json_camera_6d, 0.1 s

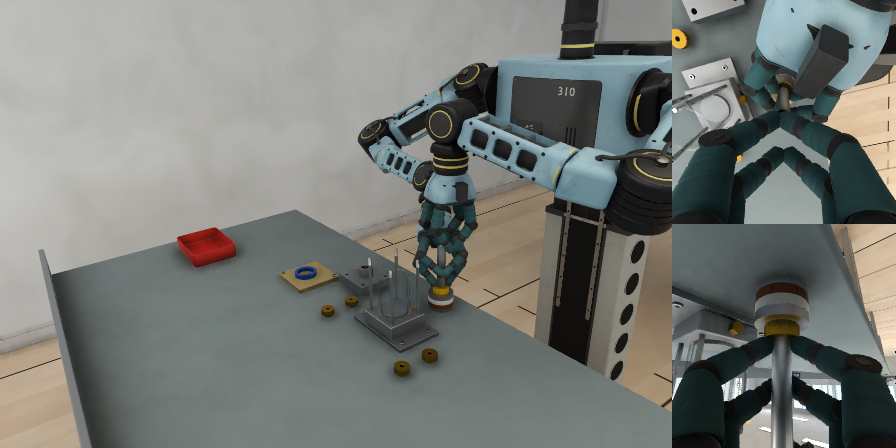R 203 101 960, -1 88 -47, 100 -3 -8, 12, tips 18 -15 128, 19 13 129, -19 5 125, -19 -5 125. L 205 31 921, 5 92 38, 95 -16 26, 0, tips 19 2 130, 19 -9 131, -19 -6 131, -19 6 131. Base. Camera 530, -6 -93 -37
{"right": {"position": [0.203, 0.101, 0.960], "rotation": [0.088, 0.473, 0.877, 0.996, -0.029, -0.085], "gripper": 0.012, "thumb": [0.018, -0.015, 0.128], "index": [0.019, 0.013, 0.129], "middle": [-0.019, 0.005, 0.125], "ring": [-0.019, -0.005, 0.125]}, "left": {"position": [0.205, 0.031, 0.921], "rotation": [-0.306, -0.348, 0.886, 0.951, -0.162, 0.264], "gripper": 0.000, "thumb": [0.019, 0.002, 0.130], "index": [0.019, -0.009, 0.131], "middle": [-0.019, -0.006, 0.131], "ring": [-0.019, 0.006, 0.131]}, "base": [0.000, 0.000, 0.000]}

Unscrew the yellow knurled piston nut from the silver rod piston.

{"right": {"position": [0.204, 0.106, 0.963], "rotation": [0.016, 0.477, 0.879, 0.997, -0.072, 0.020], "gripper": 0.000, "thumb": [0.019, 0.014, 0.113], "index": [0.019, -0.026, 0.100], "middle": [-0.019, -0.025, 0.102], "ring": [-0.019, 0.024, 0.103]}, "left": {"position": [0.205, 0.044, 0.925], "rotation": [-0.305, -0.331, 0.893, 0.950, -0.171, 0.261], "gripper": 0.000, "thumb": [0.019, -0.002, 0.129], "index": [0.019, 0.002, 0.127], "middle": [-0.019, 0.002, 0.128], "ring": [-0.019, -0.002, 0.128]}, "base": [0.000, 0.000, 0.000]}
